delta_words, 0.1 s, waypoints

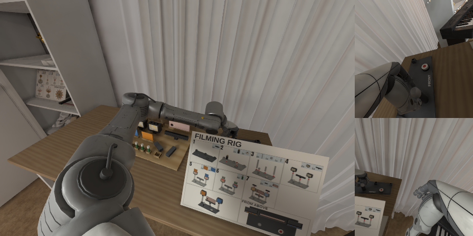R 530 267 206, -26 95 13, 56 4 83, 104, tips 9 -10 133, 25 112 135, 7 113 135, -11 113 131. L 274 512 548, 2 100 0, -93 2 -37, 18, tips 15 -26 134, 16 -75 135, 7 -47 78, -11 -43 70. Base. Head 46 33. Camera 587, 0 55 84, 100 0 0

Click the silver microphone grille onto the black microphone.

R right 0 L up 11 open 1t500501500i500500500m500500502r500500501 B500500500 E498500
